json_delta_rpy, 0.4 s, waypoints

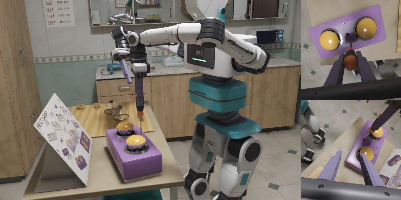R 408 -158 307, -1 57 -82, 97 21 14, 50. L 473 24 263, 2 0 -100, -30 -95 0, 31. Base. Camera 955 1045 625, -44 -85 -30, -88 47 -4

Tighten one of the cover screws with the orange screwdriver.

{"right": {"position": {"x": 0.4, "y": 0.2, "z": 0.0}}, "left": {"position": {"x": -0.7, "y": 0.7, "z": -6.1}, "rotation": {"roll": 0.5, "pitch": 0.3, "yaw": -51.2}, "grip": 0.00}}
